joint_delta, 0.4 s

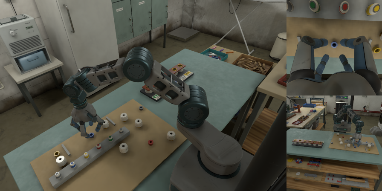R joints 13 -49 43 77 0 60 -8, 602 241 68, 0 0 -100, 72 70 0, 57, tips 0 -38 157, 37 0 157, 0 38 157, -38 0 157. Torso joints 579. Base. Camera -34 474 771, 56 -54 -64, -72 -69 -4

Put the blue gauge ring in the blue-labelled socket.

R502497527513500459501479t500509500i491500500m500491500r510500500 B500500500
